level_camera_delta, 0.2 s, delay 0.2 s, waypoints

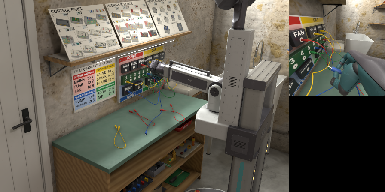R 77 756 2255, -39 82 43, 72 -2 69, 0, tips 19 35 105, 19 57 103, 7 33 70, -8 29 65, -17 31 57. Base. Camera 1027, 1 37 93, 100 -2 0

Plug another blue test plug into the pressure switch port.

R513564568491492500501t500504497i501493496m500500500r500501500l501500502 B500500500
